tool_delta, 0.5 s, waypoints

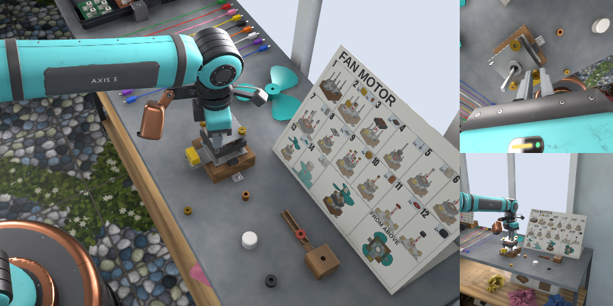R -27 792 608, 0 100 0, 15 0 -99, 16. Camera 926, 0 81 58, 100 0 0

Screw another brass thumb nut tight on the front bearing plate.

R500501506500501547484
